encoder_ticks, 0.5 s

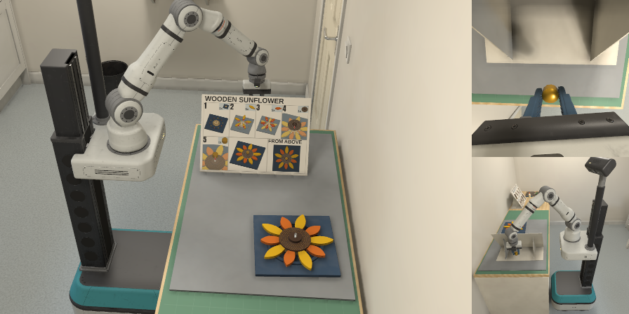R joints -31 35 98 -13 53 122, 540 239 151, 1 -20 -98, -99 -12 1, 29. Torso joints 518. Base. Camera 550 -1638 1339, -4 79 -61, 100 6 1
1699,2443,3168,1903,2648,3439,29,518,0,0,2048

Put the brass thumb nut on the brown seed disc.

1714,2356,3083,1887,2831,3165,20,518,0,0,2048
